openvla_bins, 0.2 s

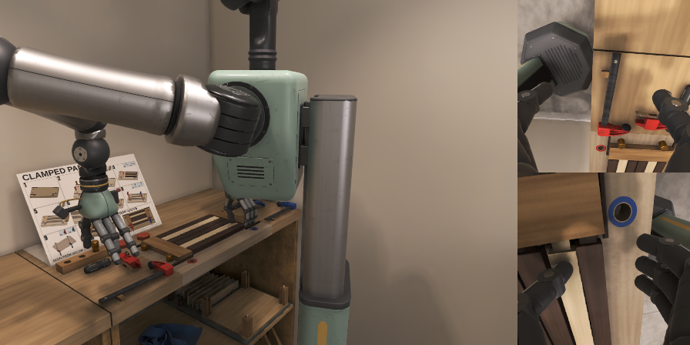R -69 178 1380, 12 98 14, 80 -1 -60, 62, tips 0 -40 145, 23 39 147, 0 39 147, -23 39 146. L -373 180 867, -1 97 24, -81 -15 57, 99, tips 0 59 145, 23 -102 129, 0 -58 146, -23 -102 129. Base. Camera 1413, 1 -97 -24

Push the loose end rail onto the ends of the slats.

128 128 128 128 128 128 128 128 128 128 128 128 128 128 128 128 128 128 128 129 128 127 128 128 128 201 128 128 128 128 128 128 128 128 128 128 128 128 128 128 128
